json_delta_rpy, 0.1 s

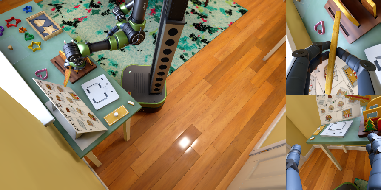R 240 47 926, 27 94 -22, 89 -33 -32, 126, tips 0 -75 146, 12 74 147, -12 74 147. L 494 354 967, 59 -28 -76, -79 -4 -61, 5, tips 0 11 144, 12 -11 147, -12 -11 147. Base. Camera 109 1047 1927, -5 -48 -88, -100 -1 7

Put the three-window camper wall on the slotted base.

{"left": {"position": {"x": -8.2, "y": 4.7, "z": -1.8}, "rotation": {"roll": 2.4, "pitch": 1.3, "yaw": -5.8}, "grip": 0.00}}
